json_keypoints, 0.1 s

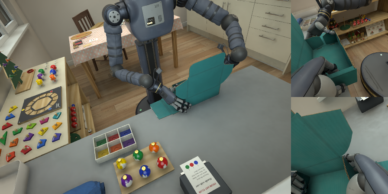R 495 -31 811, 0 90 -43, 94 -14 -30, 96, tips 6 -32 109, 23 115 120, 4 118 123, -13 131 104, -23 99 104. L 445 154 788, -38 2 -92, -5 100 4, 5, tips 16 -38 123, 21 -57 124, 4 -58 124, -12 -59 121, -27 -59 109. Base. Camera 1078 -373 1410, -74 17 -65, 36 92 -17
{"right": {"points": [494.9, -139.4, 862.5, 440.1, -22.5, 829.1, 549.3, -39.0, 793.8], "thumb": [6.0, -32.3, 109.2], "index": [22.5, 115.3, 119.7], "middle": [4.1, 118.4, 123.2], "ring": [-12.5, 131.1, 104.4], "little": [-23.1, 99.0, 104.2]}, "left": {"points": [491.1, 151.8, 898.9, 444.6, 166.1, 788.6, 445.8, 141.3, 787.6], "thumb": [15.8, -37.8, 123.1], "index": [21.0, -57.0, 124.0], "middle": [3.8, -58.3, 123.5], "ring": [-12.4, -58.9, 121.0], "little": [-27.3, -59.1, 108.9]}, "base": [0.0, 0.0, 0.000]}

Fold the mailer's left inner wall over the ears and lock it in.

{"right": {"points": [494.2, -138.7, 855.8, 438.9, -22.0, 822.9, 548.3, -37.8, 787.6], "thumb": [1.1, -31.6, 108.8], "index": [21.8, 113.7, 120.4], "middle": [4.0, 118.2, 123.3], "ring": [-12.5, 131.1, 104.3], "little": [-24.0, 100.8, 103.5]}, "left": {"points": [505.2, 151.7, 889.7, 446.4, 162.2, 785.2, 447.5, 142.3, 784.4], "thumb": [16.8, -52.8, 117.1], "index": [20.8, -52.0, 122.0], "middle": [4.7, -57.2, 123.4], "ring": [-12.2, -57.3, 120.6], "little": [-27.9, -58.5, 108.8]}, "base": [0.2, 0.0, 0.000]}
